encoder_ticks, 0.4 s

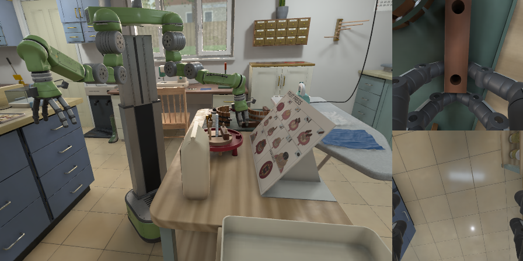R joints 48 4 84 30 106 164 25, 393 -547 216, 0 0 -100, 84 55 0, 126, tips 18 -74 147, 18 74 147, -18 74 147, -18 -74 147. L joints 13 -5 82 12 23 -98 164, 555 335 29, 9 14 -99, 83 -56 0, 17, tips 18 15 146, 18 -19 146, -18 -6 145, -18 4 146. Torso joints 810. Base. Camera 1333 -580 462, -75 55 -37, 60 80 -3
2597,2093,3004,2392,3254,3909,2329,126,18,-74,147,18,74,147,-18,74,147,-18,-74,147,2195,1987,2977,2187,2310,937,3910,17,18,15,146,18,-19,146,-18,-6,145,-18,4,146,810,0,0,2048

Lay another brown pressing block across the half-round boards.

2598,2092,3004,2392,3254,3909,2329,126,18,-74,147,18,74,147,-18,74,147,-18,-74,147,2186,1974,3023,2185,2329,897,3916,3,18,-12,131,18,21,123,-18,30,119,-18,-33,118,810,0,0,2048
